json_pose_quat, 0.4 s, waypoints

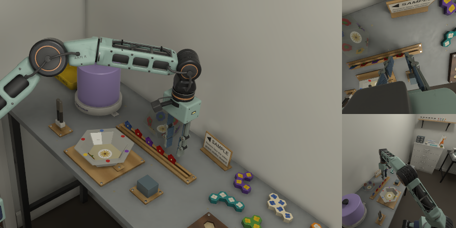R 506 -390 878, 0 1 -100, -22 -98 -1, 40. Base. Camera -395 -852 1724, 71 39 -59, 54 -83 11
{"arm": {"position": [0.506, -0.390, 0.878], "rotation": [0.005, -0.994, 0.109, 0.000], "gripper": 0.040}, "base": [0.000, 0.000, 0.000]}

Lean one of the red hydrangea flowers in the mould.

{"arm": {"position": [0.507, -0.392, 0.844], "rotation": [-0.001, -0.994, 0.110, -0.004]}}
